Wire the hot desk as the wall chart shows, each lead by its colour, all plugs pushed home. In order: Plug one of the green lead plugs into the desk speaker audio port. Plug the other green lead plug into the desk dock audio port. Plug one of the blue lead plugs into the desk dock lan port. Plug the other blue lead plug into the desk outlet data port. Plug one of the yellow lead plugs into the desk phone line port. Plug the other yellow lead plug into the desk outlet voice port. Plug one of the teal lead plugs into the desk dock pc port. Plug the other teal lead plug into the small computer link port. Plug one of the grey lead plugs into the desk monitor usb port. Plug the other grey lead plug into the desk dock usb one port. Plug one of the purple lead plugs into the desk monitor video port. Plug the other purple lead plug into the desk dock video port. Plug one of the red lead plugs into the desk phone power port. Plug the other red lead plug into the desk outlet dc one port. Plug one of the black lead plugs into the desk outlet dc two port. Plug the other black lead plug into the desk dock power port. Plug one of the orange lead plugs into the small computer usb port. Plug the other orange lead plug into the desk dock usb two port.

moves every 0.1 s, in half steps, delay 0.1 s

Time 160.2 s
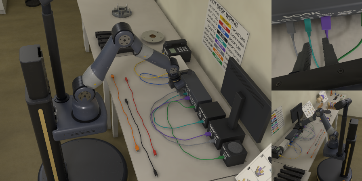C541 R569806603530594515545500411024e490698581

R389490560500446502500
R389496560498444502500
R387498562498446502500
R387500562500446502497
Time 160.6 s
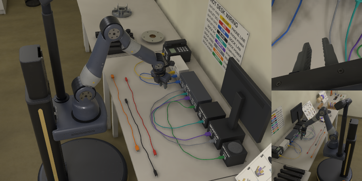C541 R545805616521595524576499435024e477690583

R385500562500444502500
R385500562500444502500
R387502562500444502500
R389504562500444502500
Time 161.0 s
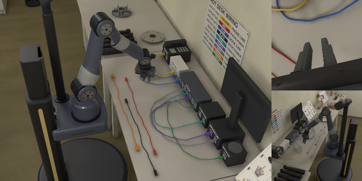C541 R521805630509595530596500472021e466687585

R389506562500446500500
R397512556500448500497
R417520545500452502500
R447522531500462502500
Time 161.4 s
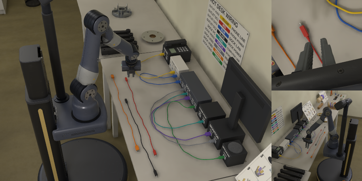C541 R498807642497595530599499511018e460685588

R472520516500476502500
R490514504500488500500
R498506500
hold
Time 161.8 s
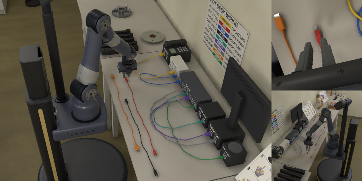C541 R493811645492595529596500526018e461687592

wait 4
R502500498
hold
hold
hold
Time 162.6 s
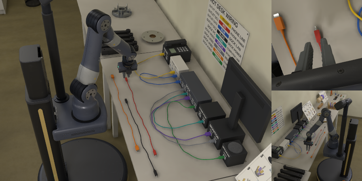C541 R493811645492595529596500526018e461687593

R500510502502500500500
R502522508
R502530510502502502500
R500532510
R500526506
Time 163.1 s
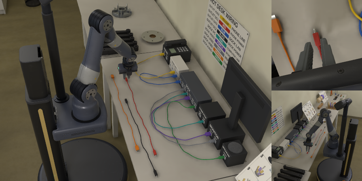C541 R493815647492595530597500526018e465689596

R500516504
R500508502
hold
hold
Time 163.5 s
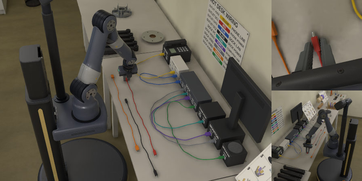C541 R494819648492595530597500526018e468691599

hold
R498498498500500500482
hold
hold
hold
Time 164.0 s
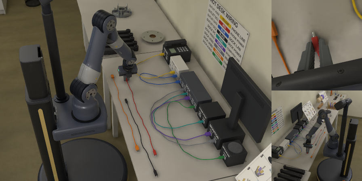C541 R493819648492595530597500526011e467691599

R500494498
R500482498500502500500
R502466500500506500500
R504450502500510500500
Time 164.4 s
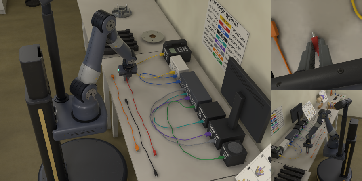C541 R493818648492595530597500525011e466690598

R516446514500520500500
R535452529500532500500
R553466547502542500500
R569478561502552500500
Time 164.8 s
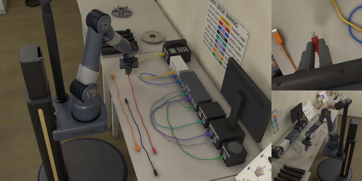C541 R497807651497595531600500510011e461687594

R579488569502558500500
R581494569502560500500
R581496569502560498500
R579496571502560498500
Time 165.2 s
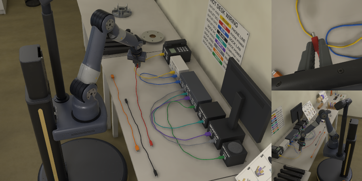C541 R514804666509595530595500469011e467691602

R579498571502560500500
R581500569502560500500
R581502569502560498500
R579504569500560498500
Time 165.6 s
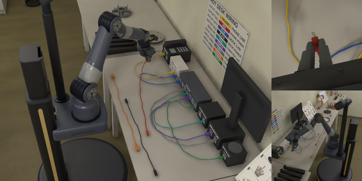C541 R532804681522595523572500431011e474700614

R573510563500556500500
R563518551502548500500
R547526533502536498500
R528530517502522498500
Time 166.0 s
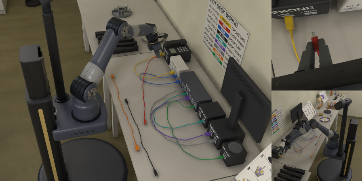C541 R548807695529595512538500408011e483716627

R518528508502514498500
R510520502502508500500
R504510500500504500500
R500502498
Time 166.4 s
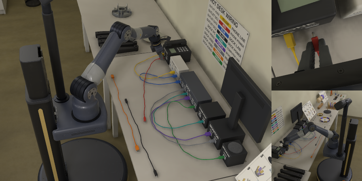C541 R552813698531595509526500403011e486723631

hold
hold
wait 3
R498496498
hold
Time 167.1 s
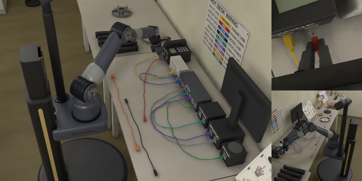C541 R553814698532595508525500403011e486724632

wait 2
R500498498
R504498498
R506500500502502500500
R506500500
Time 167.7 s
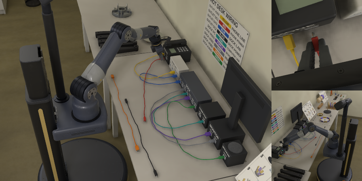C541 R553814698532595508525500403011e486724632

R506498500500502500500
R508496500
R510498500
R510498500
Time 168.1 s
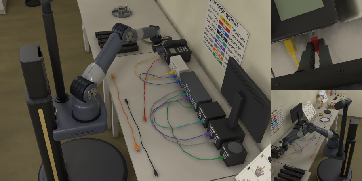C541 R555814698532595508524500403011e487725632

R512500502
R514500502
R516500502
R518500504
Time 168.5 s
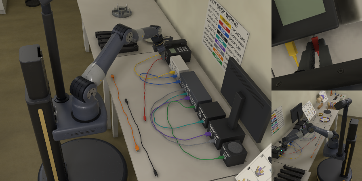C541 R556814699531595507524500403011e488727633

R522500504
R520500504
R524500504
R502500498502500498500
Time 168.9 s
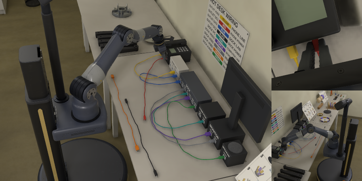C541 R557814699530595507524499403011e489729633

hold
hold
hold
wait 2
R500500498502500496500
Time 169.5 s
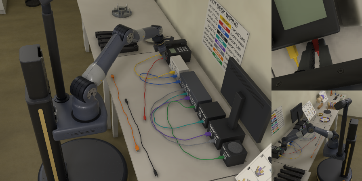C541 R557814699530595508524500403011e489728633

R498500496
hold
hold
R498498496500502502510
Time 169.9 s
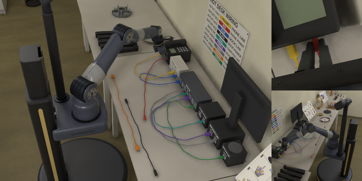C541 R557814699532594509525501403011e489727632

R498498496500502502508
R498498498
hold
R498496498
R492488496500502500500
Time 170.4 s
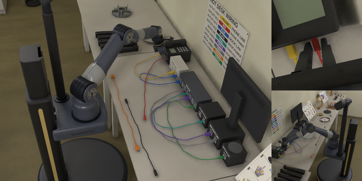C541 R557814699531595508524501403019e489727632

R484476490500508500500
R471466469500518500500
R465464443500528500500
R462470413500536500500
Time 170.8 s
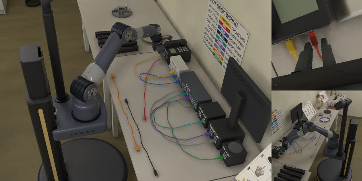C541 R554810696532595506517501401019e486722631

R464480387498542500500
R466486375498544500500
R466488369500546502500
R466492363500550502500
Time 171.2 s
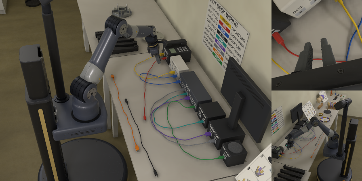C541 R546805674533594496488500401019e480707620

R466496363498550502500
R466498363498550502500
R466498361500550502500
R465498357500550500500
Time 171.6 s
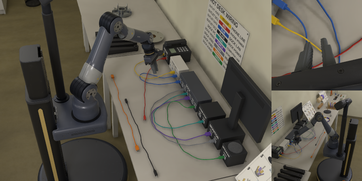C541 R538804645528595485453500412019e474696606

R465498359498550500500
R466500361498550502500
R463500359500550502500
R466502361500550500500
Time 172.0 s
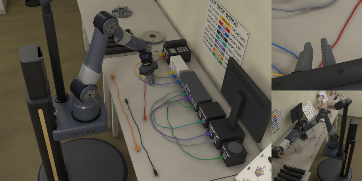C541 R531804615521595476424500435019e469689593

R466504365498550500500
R468506367498548502500
R468506371500546502500
R472512390500544500500
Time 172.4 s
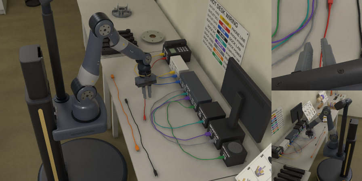C541 R523805586510595470406500467019e465686581

R478518414498542500500
R489520448498530500500
R498518476500518500500
R500510492500508500500
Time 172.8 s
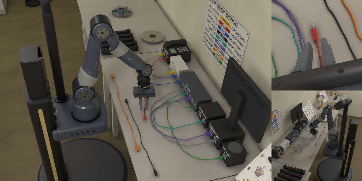C541 R518808567501595469400500495019e466686576

hold
R500500500
hold
hold
hold
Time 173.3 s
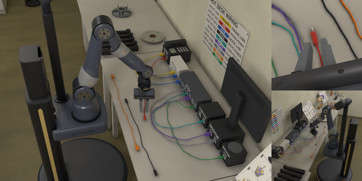C541 R518810567500595469400500499019e468686576

R500500500
R502500500
hold
R500500500
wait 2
R502512496
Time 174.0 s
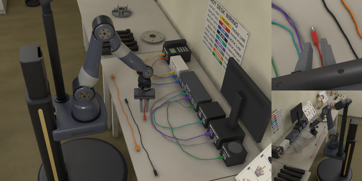C541 R518810567500595469400500499019e468686576

R504526492
R506536488
R504538488
R502530490
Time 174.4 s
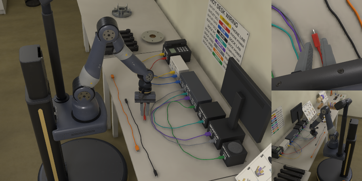C541 R519816565500595469400499499019e473688576

R500518494
R500508496
hold
hold
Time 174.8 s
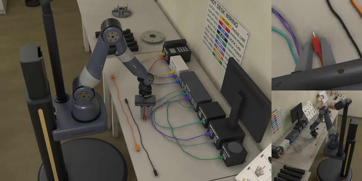C541 R520819564500595469400500499019e478690576

hold
R498500500500500500481
hold
hold
hold
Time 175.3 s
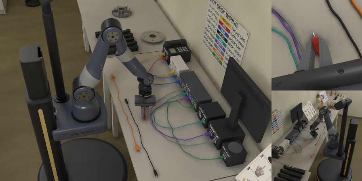C541 R519819564500595469400500499011e478690576

R500494500
R500484500500498500500
R500468502500494500500
R502450504500490500500
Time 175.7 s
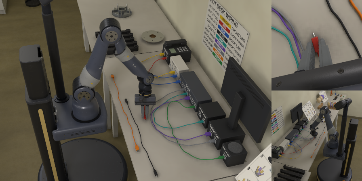C541 R519817564500595469400499497011e476690576

R506446522500482500500
R515454552500472500500
R523468582500462500500
R532480605500456500500
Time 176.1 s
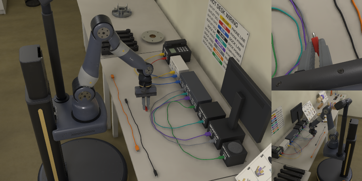C541 R522807572506595469402500481011e467686577

R536490619500450500500
R540494625500448500500
R540496627502446500500
R540498627502446500500
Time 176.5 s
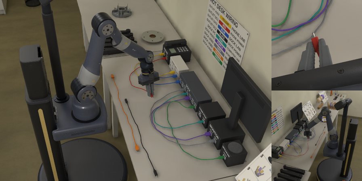C541 R530804598517595473416499446011e468687585

R540500629502446500500
R540500629500446500500
R540500631500446498500
R540500629502446498500
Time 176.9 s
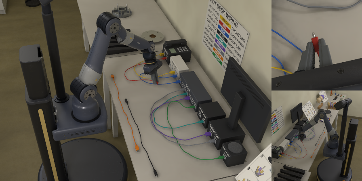C541 R539804626526595481444499417011e473692596

R540502627502446500500
R540502625502446500500
R540504623502448500500
R540506621502448498500
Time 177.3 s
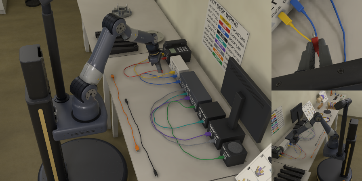C541 R548805654531595493482499402011e478699608

R536512605502452498500
R532518585502460500500
R529524559502468500500
R523532530502476498500
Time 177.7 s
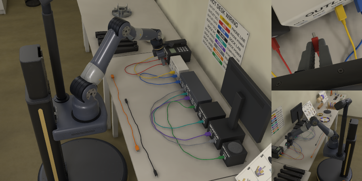C541 R555808676531595504514499401011e485710619

R516530510502484498500
R510522500500492500500
R504512498500496500500
hold
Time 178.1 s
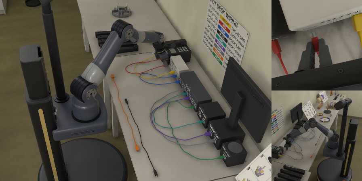C541 R558814678531595507525499403011e488715622

R500498498
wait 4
R498496496
hold
hold
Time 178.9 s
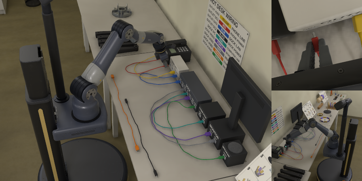C541 R558814678531595508525500403011e489715622

hold
hold
R502496500
R506496502500500502500
R508496502
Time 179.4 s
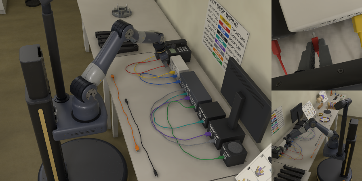C541 R558814679531595508525500403011e489715622

R510498500
R510498500
R510498502
R512498502
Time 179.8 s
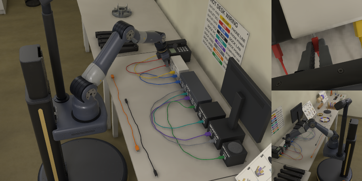C541 R560814679530595507525500403011e490717622

R514498502
R516498502
R520498504
R522498504
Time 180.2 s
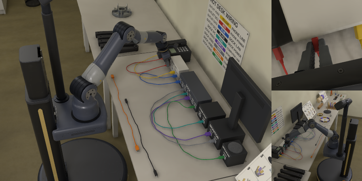C541 R562814680529595507525500403011e491718623

R520498504
R524498506
R502500498502500498500
hold
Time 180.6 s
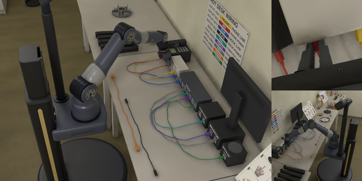C541 R562814680528596506525499403011e492720623

hold
R502498498500500498500
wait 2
R500498498502500496500
R498498498
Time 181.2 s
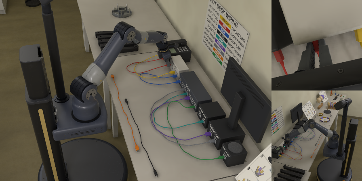C541 R562814680529595507525500403011e491719623

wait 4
R496498498
hold
hold
R498498498
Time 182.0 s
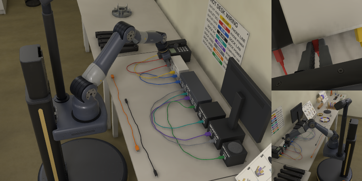C541 R562814680531595508525500403011e491718622

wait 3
R498498498500500500510
R498498498500500500508
hold
hold
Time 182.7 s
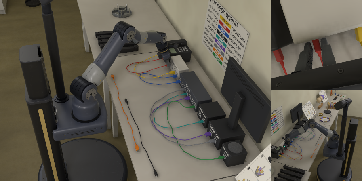C541 R562814680531595508525500403019e491718623

R496494496
R488484494500496500500
R474472486500488500500
R457464469500478500500
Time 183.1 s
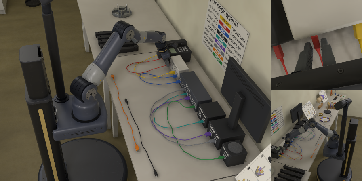C541 R560812679530595508527500404019e490717622

R443462445500468500500
R431470419500458500500
R422480401500450500500
R420488393500446502500
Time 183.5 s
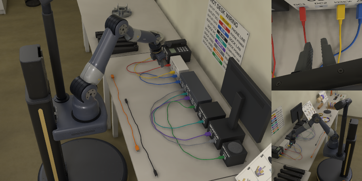C541 R547805666527595516552500415019e482703611

R418492389500444502500
R416496387500442500500
R414498384498442500500
R416500383498442500500
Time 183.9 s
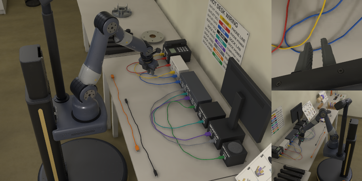C541 R529804642518595526583500444019e470690594

R416500385498442502500
R416502385498442502500
R418504389498442500500
R420508389498444500500
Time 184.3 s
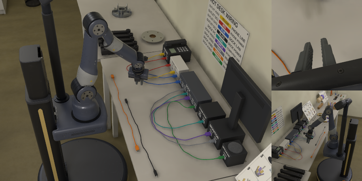C541 R511804617505595531599500484019e459684580

R424512397498446502500
R439518417498450502500
R457522439498458500500
R477522464498472500500
